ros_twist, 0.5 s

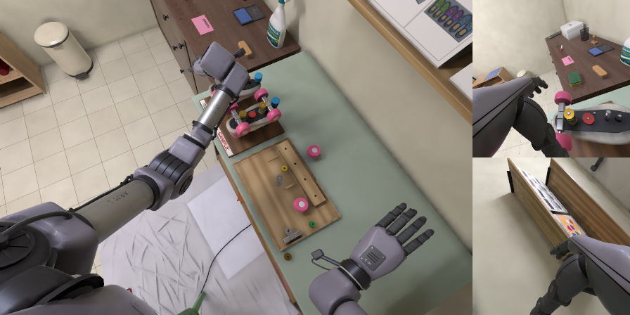R 444 -255 299, 75 -49 -44, 58 16 80, 96, tips 15 -12 123, 26 105 124, 5 106 125, -16 106 122, -40 102 103. L 638 390 206, 17 -11 -98, -34 -94 5, 96, tips 15 33 110, 28 -127 110, 5 -127 111, -18 -128 107, -44 -121 87. Base. Head 33 69. Camera 207 30 869, 30 20 -93, 54 -84 0

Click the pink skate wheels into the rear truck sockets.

right_twist: {linear: {x: 0.000, y: 0.000, z: 0.000}, angular: {x: 0.00, y: 0.00, z: 0.00}}
right_gripper: {position: 0.096}
right_thumb: {thumb_x: 0.000, thumb_y: 0.000, thumb_z: 0.000}
right_index: {index_x: 0.000, index_y: 0.000, index_z: 0.000}
right_middle: {middle_x: 0.000, middle_y: 0.000, middle_z: 0.000}
right_ring: {ring_x: 0.000, ring_y: 0.000, ring_z: 0.000}
right_little: {little_x: 0.000, little_y: 0.000, little_z: 0.000}
left_twist: {linear: {x: 0.025, y: 0.019, z: 0.007}, angular: {x: 0.23, y: 0.22, z: -0.79}}
left_gripper: {position: 0.096}
left_thumb: {thumb_x: 0.000, thumb_y: 0.000, thumb_z: 0.000}
left_index: {index_x: 0.000, index_y: 0.000, index_z: 0.000}
left_middle: {middle_x: 0.000, middle_y: 0.000, middle_z: 0.000}
left_ring: {ring_x: 0.000, ring_y: 0.000, ring_z: 0.000}
left_little: {little_x: 0.000, little_y: 0.000, little_z: 0.000}
cmd_vel: {linear: {x: 0.000, y: 0.000}, angular: {z: 0.000}}
head: {pan: 0.00, tilt: 0.00}
